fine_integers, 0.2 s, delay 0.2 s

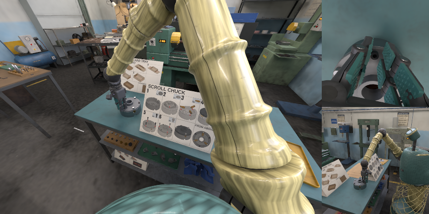R 743 23 87, 0 0 -100, 86 52 0, 19. Base. Head -20 40. Camera 130 -29 555, 72 -27 -64, -35 -94 0
74339,2309,8724,-15457,-27348,-76,1899,0,0,0,-3559,6995

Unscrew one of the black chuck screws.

74354,2252,8756,-23395,-20953,-75,703,-2,3,1,-3551,6992
